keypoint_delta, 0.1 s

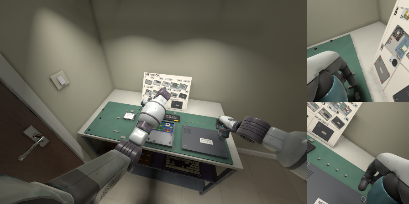R 394 580 388, 1 100 6, 22 -7 97, 16, tips 24 33 133, 26 84 136, 9 54 93. L -36 686 717, 2 97 24, 99 2 -15, 35, tips 23 -20 140, 23 -96 141, 8 -54 93. Base. Head 13 41. Camera 722, 0 65 76, 100 0 0

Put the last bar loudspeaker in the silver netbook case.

R500500500499500496501500505t500500500i500500500m500500500 L500512500504500499496500501t500500500i500501501m500500500 B500500500 E500500
